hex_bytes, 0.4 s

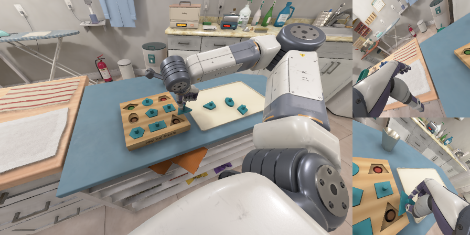R 31 345 398, 1 100 1, 44 -1 90, 5, tips 15 32 124, 16 59 125, 7 45 64, -10 42 57, -21 42 52. L -438 139 204, 0 100 0, 54 0 -84, 96, tips 15 12 123, 21 -106 124, 4 -106 125, -13 -107 122, -28 -104 102. Base. Camera 1392, 0 73 68, 100 0 0

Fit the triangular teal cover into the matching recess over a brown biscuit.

89167E91C800800800FFF800800800800800800800800800800800800800800800800800800800800800000800800800800800800800800800800800800800800800800800800
